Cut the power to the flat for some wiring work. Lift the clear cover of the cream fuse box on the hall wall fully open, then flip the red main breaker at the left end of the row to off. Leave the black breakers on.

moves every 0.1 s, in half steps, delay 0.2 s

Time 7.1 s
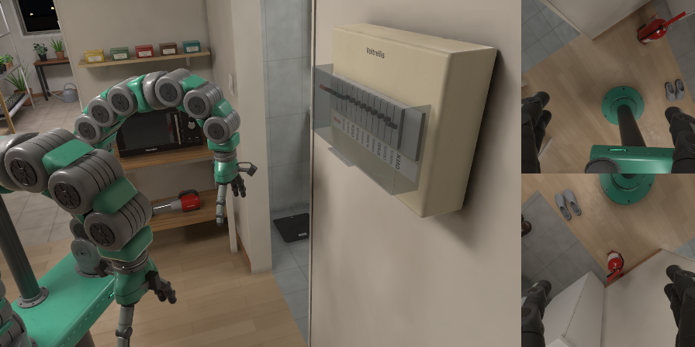C527 R440643378500600500529500596126t500425646i512574647m488574647e380567397 L471643481500600500471500404126t500575645i512426647m488426647e410567497

hold
L505490496498500490500
L511478488493502476500
L515468481489504465500
L516466479488504464500
L516468479489504465500
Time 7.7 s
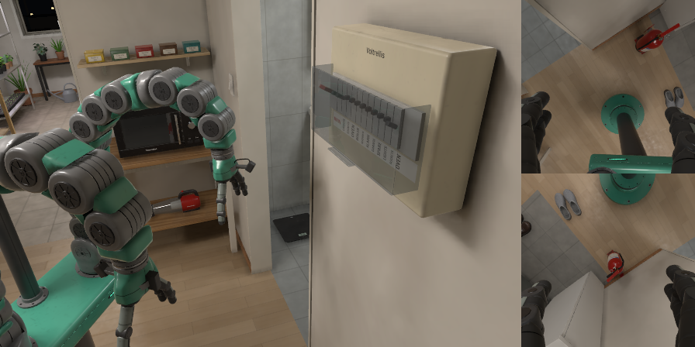C527 R440643378500600500529500596126t500425646i512574647m488574647e380567397 L473639478514599496470500405126t500575645i512426647m488426647e403564499

L518466480488502462500
L518470480488502462500
L518468480487504461500
L516468479487504461500
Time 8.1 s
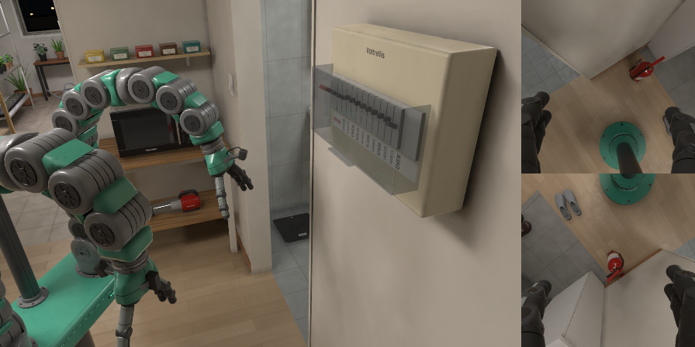C527 R440643378500600500529500596126t500425646i512574647m488574647e380567397 L477633474538592487468500405126t500575645i512426647m488426647e390562501

L518470478488502462500
L518468480488502464500
L518468480486502463500
L518470478486504463500
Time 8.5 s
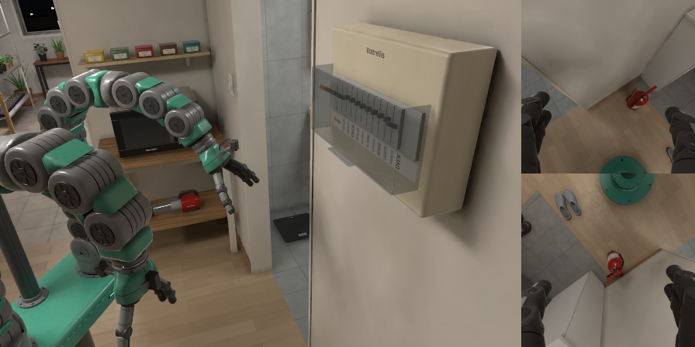C527 R440643378500600500529500596126t500425646i512574647m488574647e380567397 L481626469560577479466500406126t500575645i512426647m488426647e380562503

L518470478487504461500
L518468480486502463500
L518472480486502463500
L518472478486502463500
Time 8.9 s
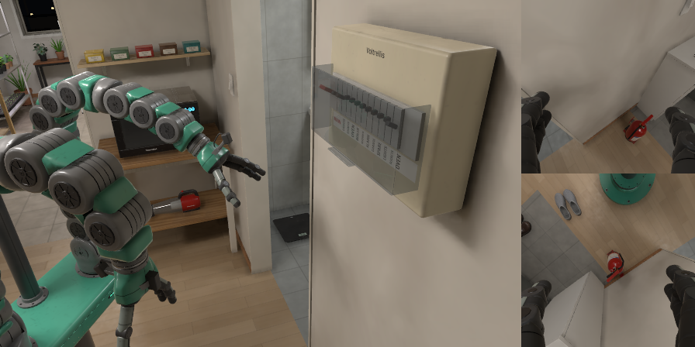C527 R440643378500600500529500596126t500425646i512574647m488574647e380567397 L486618465577557470464500407126t500575645i512426647m488426647e374564506

L518474478486502463500
L519468481486502463500
L519470481486504463500
L520470479486502463500
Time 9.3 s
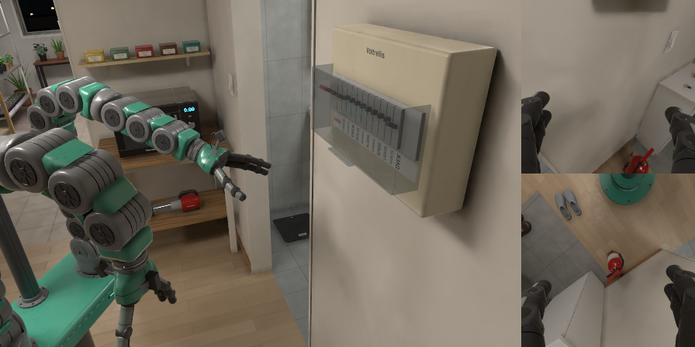C527 R440643378500600500529500596126t500425646i512574647m488574647e380567397 L490612460588532465463500407126t500575645i512426647m488426647e374568507

L520470479486500463500
L519474476486496463500e523526465
L519474476486492463500e520528438
L521474477487488466500
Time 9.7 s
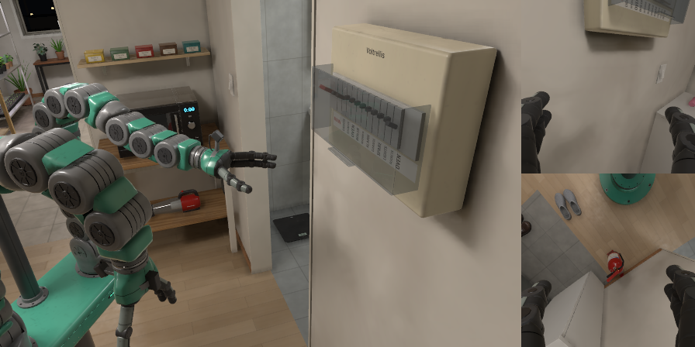C527 R440643378500600500529500596126t500425646i512574647m488574647e380567397 L494605456593505463463500407126t500575645i512426647m488426647e378573505

L520476479488484467500
L518478478490480468500
L518478478493476467500
L518480478494474469500
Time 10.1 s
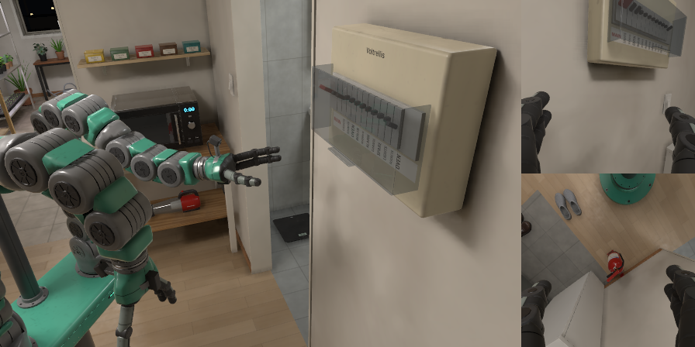C527 R440643378500600500529500596126t500425646i512574647m488574647e380567397 L498598451594480473473500404126t500575645i512426647m488426647e381579488

L518480480495474470500e525548402
L516480479495474470500
L517480477496474469500
L518480478498474470500
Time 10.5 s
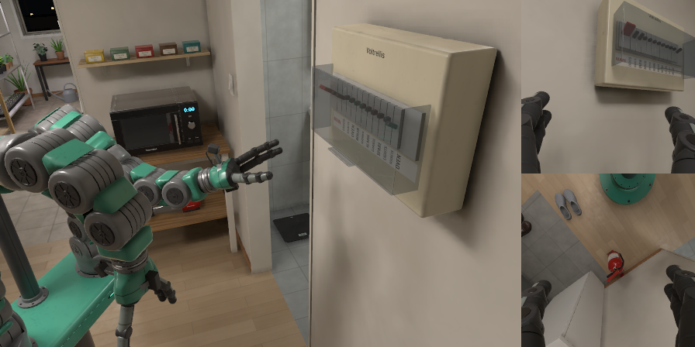C527 R440643378500600500529500596126t500425646i512574647m488574647e380567397 L501593448591460491490500400126t500575645i512426647m488426647e386588468

L521482477501474469500
L518480478501476469500
L519478476503476470500
L516486483503482477500
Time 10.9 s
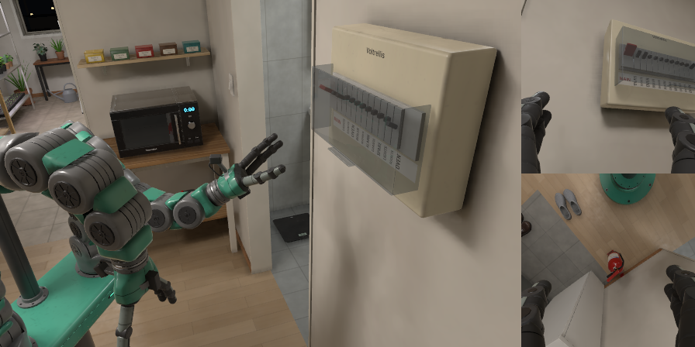C527 R440643378500600500529500596126t500425646i512574647m488574647e380567397 L505588444581441507508500400126t500575645i512426647m488426647e396596456

L509494491
hold
hold
L501502498
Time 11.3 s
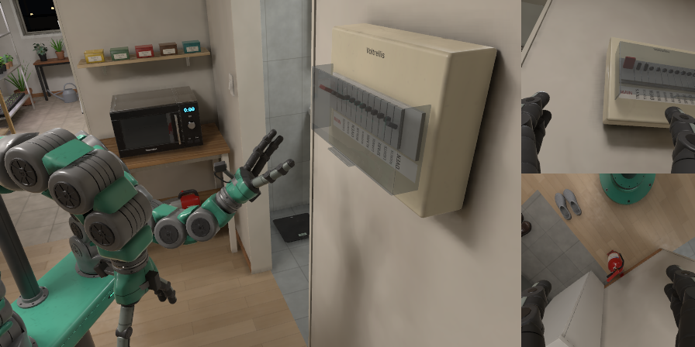C527 R440643378500600500529500596126t500425646i512574647m488574647e380567397 L506585442574433512516500401126t500575645i512426647m488426647e402601451

hold
L501502498
hold
hold
L505500503501500498500
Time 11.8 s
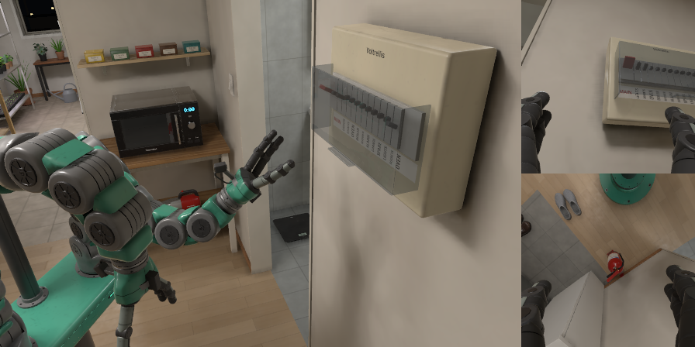C527 R440643378500600500529500596126t500425646i512574647m488574647e380567397 L506586442574433512516500401126t500575645i512426647m488426647e403601451

L525494518502498492500
L546488533503496486500
L563482536502498483500
L566476529502500488500
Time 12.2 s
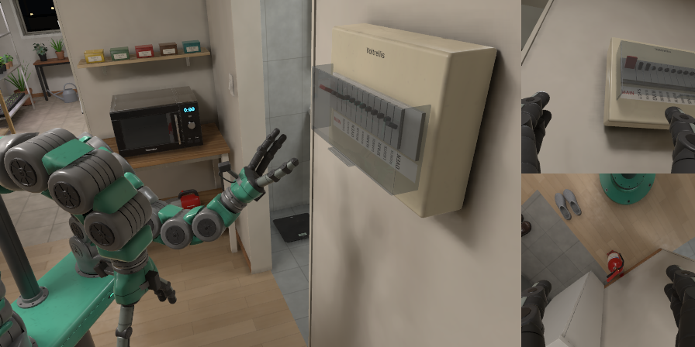C527 R440643378500600500529500596126t500425646i512574647m488574647e380567397 L511585445570430512518500402126t500575645i512426647m488426647e409603452

L558472522501500494500
L544470515
L529464509
L515464506
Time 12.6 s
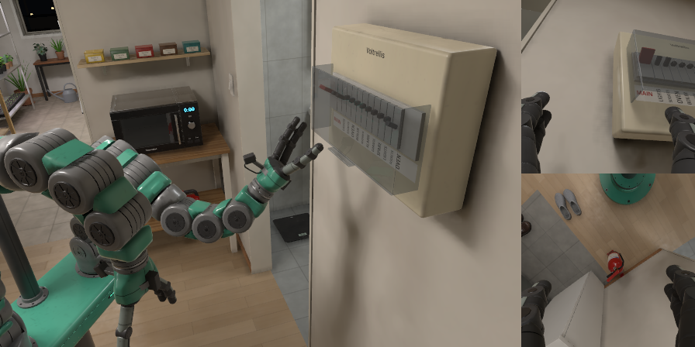C527 R440643378500600500529500596126t500425646i512574647m488574647e380567397 L523579450566426512518499402126t500575645i512426647m488426647e421605457

L500468500
L488472496
L480480491
L472484489500500500500
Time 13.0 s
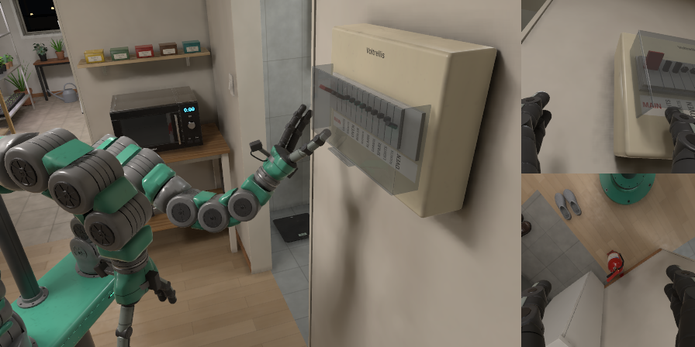C527 R440643378500600500529500596126t500425646i512574647m488574647e380567397 L524572450566426512518500402126t500575645i512426647m488426647e421602459

L458478485498500504500
L456476485498500508500e440472486
L446462482496500512500
L441448480496498516500
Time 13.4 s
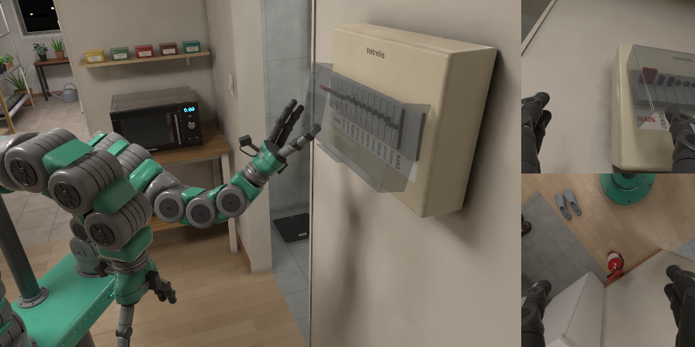C527 R440643378500600500529500596126t500425646i512574647m488574647e380567397 L517569448568427512519500402126t500575646i512426647m488426647e413598457

L443436479496498520500
L446422482496498520500
L457412486494500520500
L471410491494500520500
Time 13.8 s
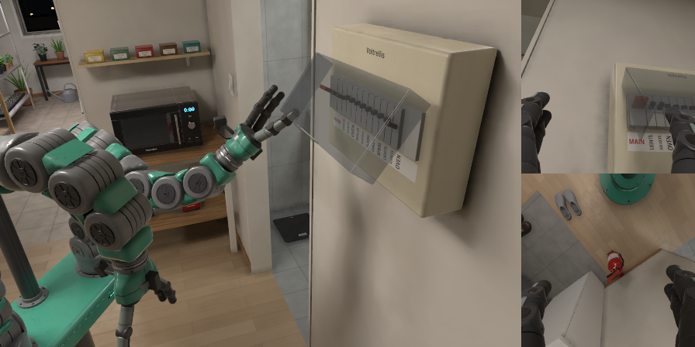C527 R440643378500600500529500596126t500425646i512574647m488574647e380567397 L506556444576437515520500402126t500575645i512426647m488426647e396586458

L484410496495500518500
L494414499497498514500
L505428503498498512500
L512442504499500511500
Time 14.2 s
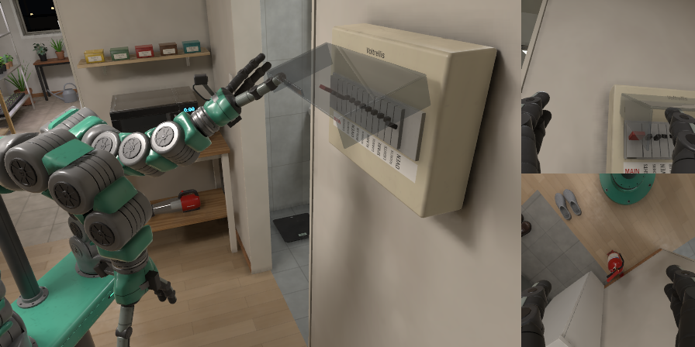C527 R440643378500600500529500596126t500425646i512574647m488574647e380567397 L502538443583447518521500402126t500575646i512426647m488426647e389575463

L512456504499500506500
L510468503498500504500
L507478504498498504500
L504490505497498505500
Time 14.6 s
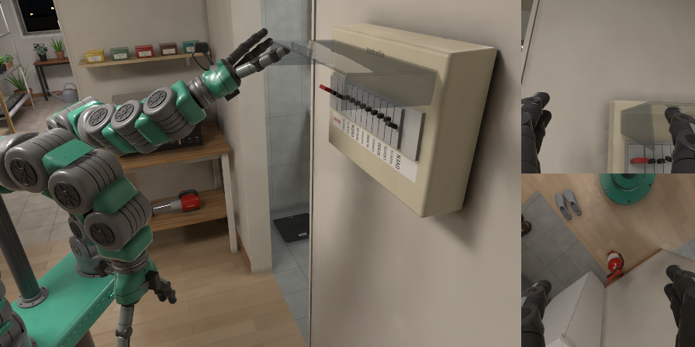C527 R440643378500600500529500596126t500425646i512574647m488574647e380567397 L504529444586453519522500402126t500575646i512426647m488426647e392571465

L498520499496500512500
L496548498495500518500
L501568503494500524500
L510570512492498528500
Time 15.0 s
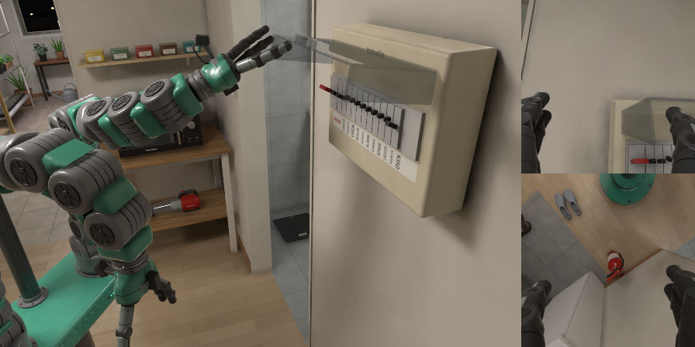C527 R440643378500600500529500596126t500425646i512574647m488574647e380567397 L504532444589460520522501402126t500576645i512426647m488426647e391569466

L519556515492500528500
L525538513494500524500
L518518509496500516500
L507508504
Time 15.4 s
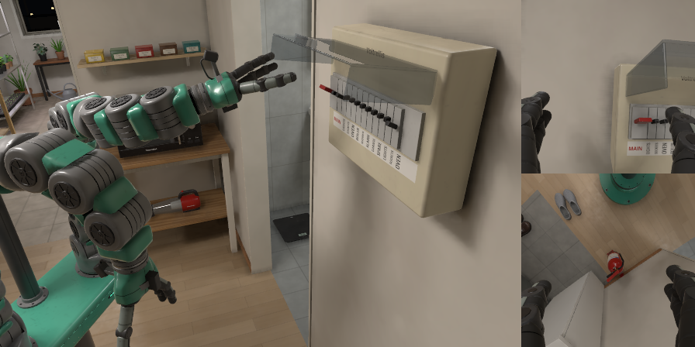C527 R440643378500600500529500596126t500425646i512574647m488574647e380567397 L508544447595478522523500403126t500575645i512426647m488426647e391568470

hold
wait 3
L500498500
hold
hold
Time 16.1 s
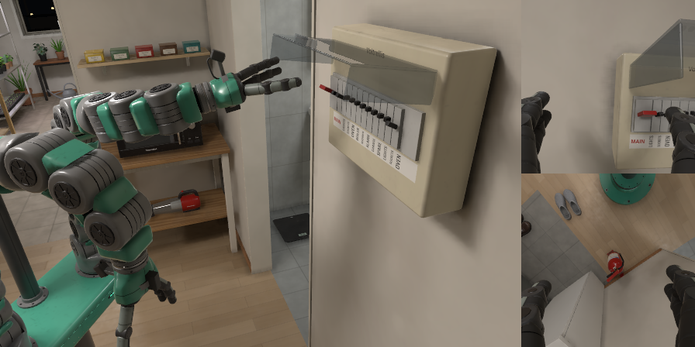C527 R440643378500600500529500596126t500425646i512574647m488574647e380567397 L508545447596481522523500403126t500575645i512426647m488426647e392567470

hold
L530498512499500502500
L558498522498500504500
L564502525
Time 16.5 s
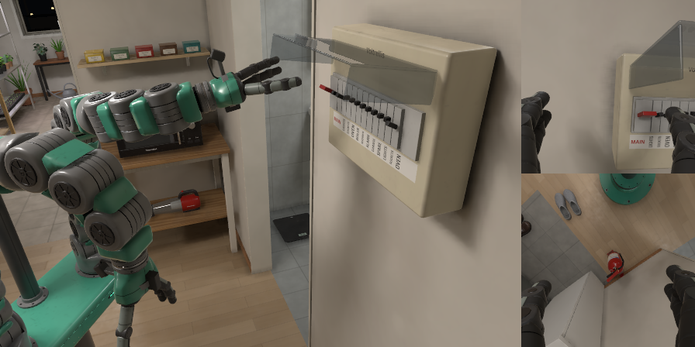C527 R440643378500600500529500596126t500425646i512574647m488574647e380567397 L510545448596481522523500403126t500575645i512426647m488426647e394567470

L549502519
L530512512
L515520506
L504526502
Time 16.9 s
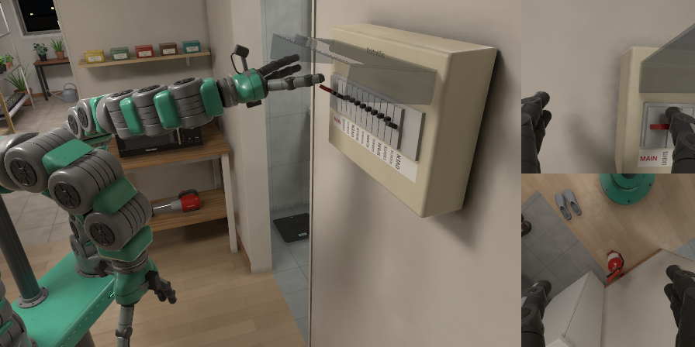C527 R440643378500600500529500596126t500425646i512574647m488574647e380567397 L521546451596483522523500403126t500575645i512426647m488426647e403570471

L498530499
L501536498
L501536498
L498524499
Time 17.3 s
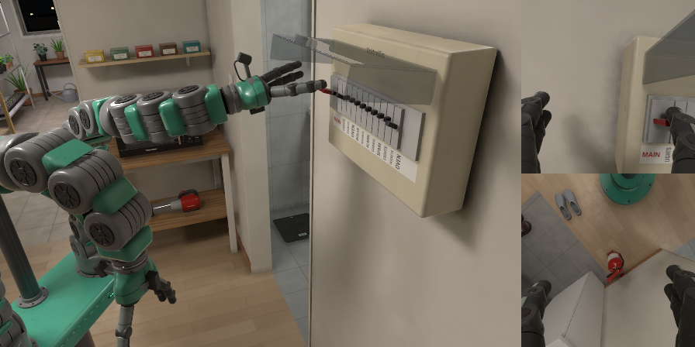C527 R440643378500600500529500596126t500425646i512574647m488574647e380567397 L521550452596482522522498402126t500576645i512426647m488426647e402570472

L488510496
L469504490503500499500
L447504485502500496500e451492490
L420508489
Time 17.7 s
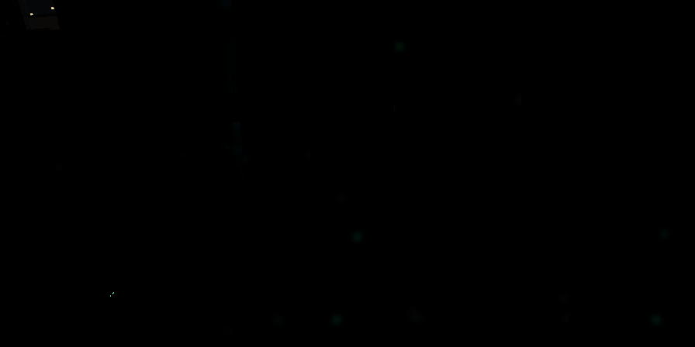C527 R440643378500600500529500596126t500425646i512574647m488574647e380567397 L518554451596482522522500402126t500575645i512426647m488426647e399571472

L402514493500498496500
L390524498
L390532498502500496500
L396534503500500496500
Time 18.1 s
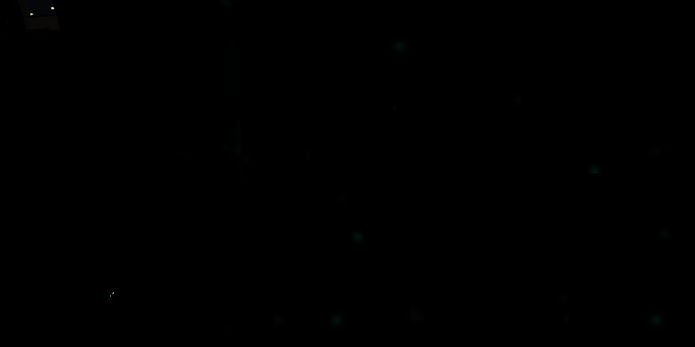C527 R440643378500600500529500596126t500425646i512574647m488574647e380567397 L499557449595478522522500403126t500575645i512426647m488426647e382569472

L411536505
L444522502500498500500
L479508498
L498502499
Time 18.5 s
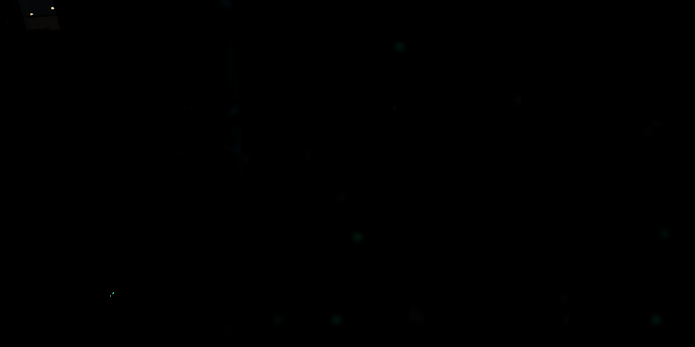C527 R440643378500600500529500596126t500425646i512574647m488574647e380567397 L481563450594475521522500402126t500575645i512426647m488426647e366569474

hold
hold
hold
hold
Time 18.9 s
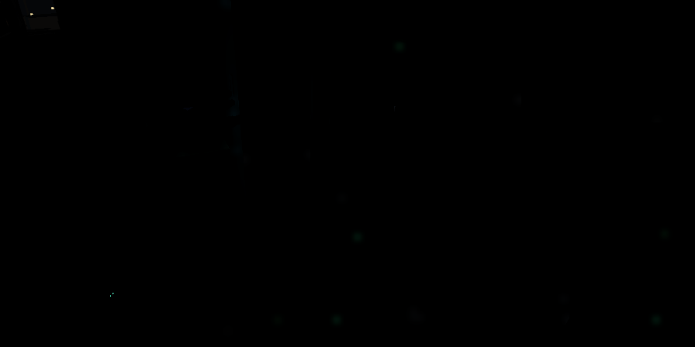C527 R440643378500600500529500596126t500425646i512574647m488574647e380567397 L481563450594476522523500403126t500575645i512426647m488426647e366569474

hold
hold
hold
hold
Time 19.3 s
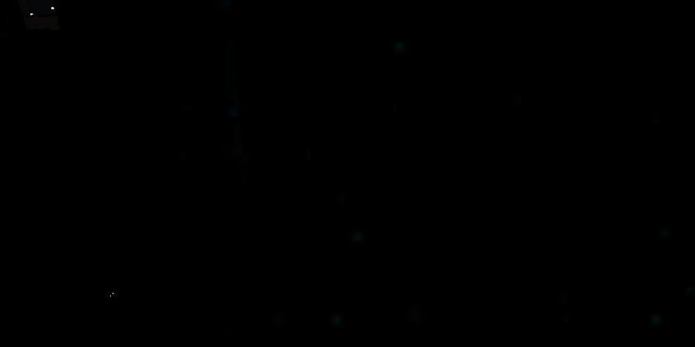C527 R440643378500600500529500596126t500425646i512574647m488574647e380567397 L481563450594476522523500403126t500575645i512426647m488426647e366569474

hold
hold
hold
hold
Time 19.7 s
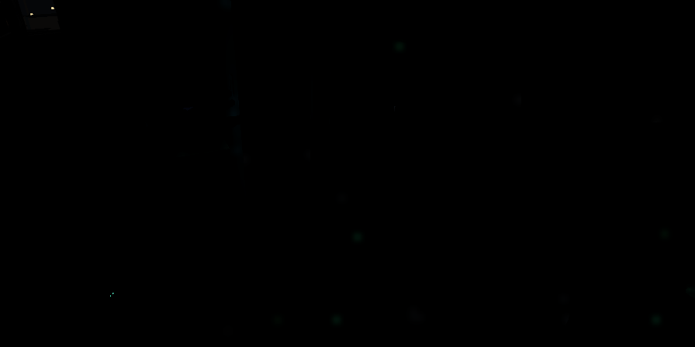C527 R440643378500600500529500596126t500425646i512574647m488574647e380567397 L481563450594476522523500403126t500575645i512426647m488426647e366569474

done
